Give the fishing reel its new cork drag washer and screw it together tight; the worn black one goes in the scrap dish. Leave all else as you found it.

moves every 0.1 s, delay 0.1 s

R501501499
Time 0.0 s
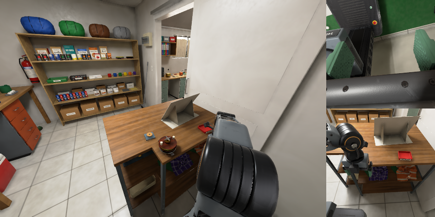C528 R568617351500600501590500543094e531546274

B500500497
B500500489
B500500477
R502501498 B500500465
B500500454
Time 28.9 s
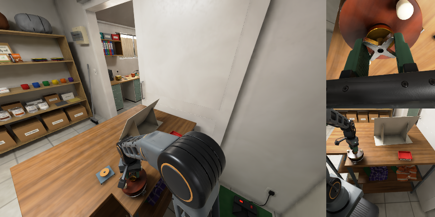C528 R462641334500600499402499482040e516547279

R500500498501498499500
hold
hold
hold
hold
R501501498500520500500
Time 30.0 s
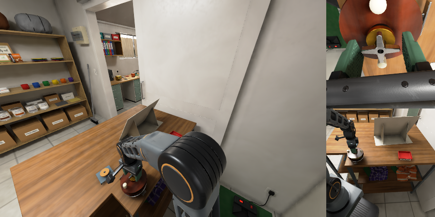C528 R462641334499600500416500554061e516547279

R500500499500562500500
R501500499501562500500
R501500499501562500500
R501501498501561500500
R500501499500561500500
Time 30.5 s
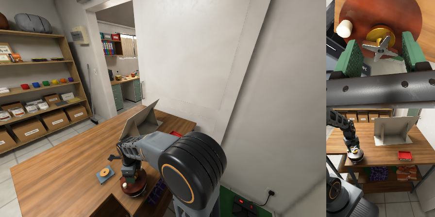C528 R462641334500600500512500599061e516547279

R500500499500562501500
R501500499501562501500
R501500498501561500500
R501501498500561500500
R501501499500562500500
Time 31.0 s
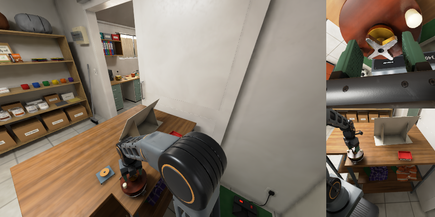C528 R462641334500600501594500533061e516547279

R501500499501562500500
R500500498501562500500
R500500498501561501500
R501500499501560501468
R501500499500556500500
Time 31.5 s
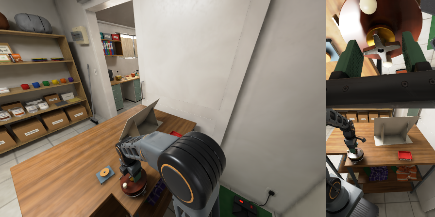C528 R462641334500600501572500430061e516547279

R501501498500549500464
R501501498500530500500
hold
R501500498500502500500
R501500498500497500500
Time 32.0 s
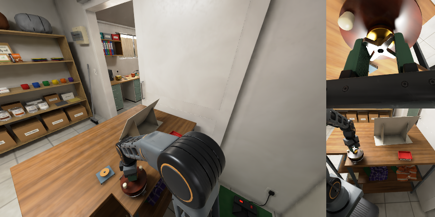C528 R462641334501600500522500403041e516547279

R501500498500480500500
R501500498500461500500
R501500499500448500500
R501500499500442500500
R501500499500439500500
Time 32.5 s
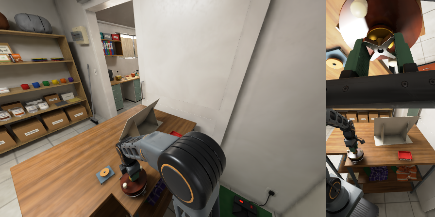C528 R462641334500600501572500431040e516547279

R500500499499438500500
R500500499499438499500
R500500499499439499500
R500500499499439499500
R500500499499438499500
